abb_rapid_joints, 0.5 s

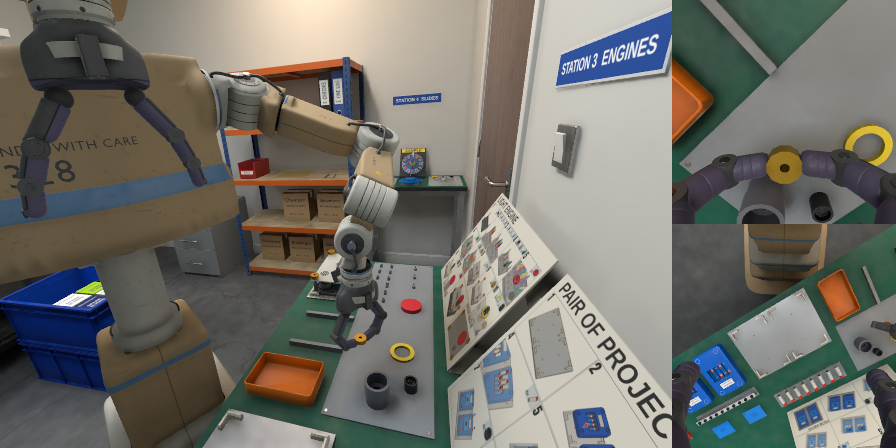R joints 133 -10 -91 86 -84 43 99, 284 10 1228, 0 0 -100, 0 100 0, 126, tips 0 -74 146, 0 74 147. L joints 58 48 -87 103 -72 -26 42, 310 316 843, 1 0 -100, 14 99 0, 18, tips 0 18 129, 0 -17 130. Torso joints 609. Base. Camera 674 -28 1287, -72 60 -34, 66 75 -7
T_ROB_R: MoveAbsJ [133.4,-10.5,-90.6,85.9,-83.5,42.8,98.7], vmax, fine, tool0;
T_ROB_R: g_MoveTo 126.1;
T_ROB_R: Set_thumb [0.0,-74.4,146.1];
T_ROB_R: Set_index [0.0,73.6,146.7];
T_ROB_L: MoveAbsJ [58.0,48.3,-86.9,102.7,-72.3,-25.8,41.9], vmax, fine, tool0;
T_ROB_L: g_MoveTo 18.1;
T_ROB_L: Set_thumb [0.0,18.1,129.5];
T_ROB_L: Set_index [0.0,-16.6,129.8];
Set_torso [608.5];
Set_base [0.0,0.0,0.0];

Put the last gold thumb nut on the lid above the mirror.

T_ROB_R: MoveAbsJ [133.3,-10.4,-90.6,86.0,-83.5,42.7,98.7], vmax, fine, tool0;
T_ROB_L: MoveAbsJ [55.2,71.3,-91.4,123.9,-65.7,-28.3,57.7], vmax, fine, tool0;
T_ROB_L: g_MoveTo 3.2;
T_ROB_L: Set_thumb [0.0,12.2,126.7];
T_ROB_L: Set_index [0.0,-8.7,126.1];
Set_base [-0.1,0.0,0.0];
